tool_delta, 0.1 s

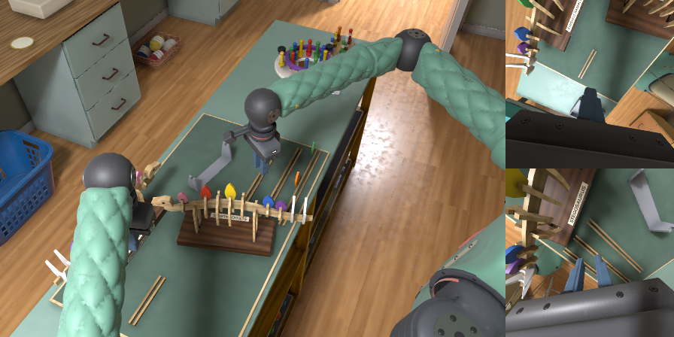R 23 888 827, -1 100 1, -50 -1 86, 20. L -249 795 520, 0 100 0, 99 0 -14, 0. Camera 1069, 0 73 68, 100 0 0

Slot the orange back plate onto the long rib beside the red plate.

R456503526501499480500 L500500500
